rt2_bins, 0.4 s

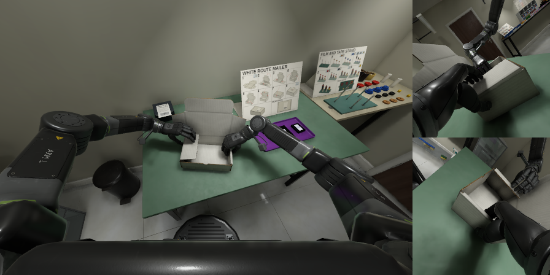R 448 -122 27, -1 4 -100, -12 99 4, 3, tips 16 37 123, 21 57 125, 4 54 125, -13 51 121, -28 54 109. L 482 94 83, -8 -59 -80, 12 79 -60, 63, tips 15 -8 124, 21 -85 125, 4 -86 125, -12 -86 122, -27 -88 109. Base. Head 0 52. Camera 71 -1 643, 62 0 -79, 0 -100 0

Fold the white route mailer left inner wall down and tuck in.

0 128 128 128 128 128 128 255 128 128 128 128 127 127 128 128 128 128 128 128 128 128 128 125 128 127 134 127 132 94 128 126 128 129 131 128 128 130 128 128 130 128 128 130 128 128 128 128 128 128
